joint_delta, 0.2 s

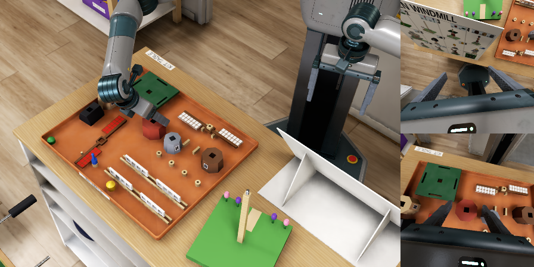R joints 70 59 -82 78 -79 104 37, 498 -478 883, -51 16 -85, 30 95 0, 92. L joints 97 24 -81 121 -78 97 -81, 457 50 1103, 0 0 -100, 0 -100 0, 128. Torso joints 743. Base. Camera 1427 37 2042, -60 -23 -77, -36 93 1

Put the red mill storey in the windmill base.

R491495498490495491493500 B500500500
